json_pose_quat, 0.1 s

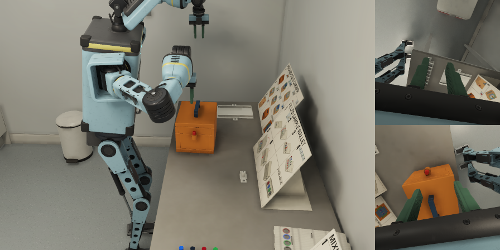R 293 -241 294, 1 0 -100, -99 17 -1, 59. L 412 443 356, 1 0 -100, 100 -6 1, 32. Base. Camera 253 -1684 1036, 3 86 -51, 100 -5 -2
{"right": {"position": [0.293, -0.241, 0.294], "rotation": [0.007, -0.645, 0.764, -0.003], "gripper": 0.059}, "left": {"position": [0.412, 0.443, 0.356], "rotation": [0.002, 0.729, 0.684, 0.003], "gripper": 0.032}, "base": [0.000, 0.000, 0.000]}

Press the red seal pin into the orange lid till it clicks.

{"right": {"position": [0.286, -0.241, 0.304], "rotation": [0.005, -0.645, 0.764, -0.001]}, "left": {"position": [0.413, 0.443, 0.356]}}
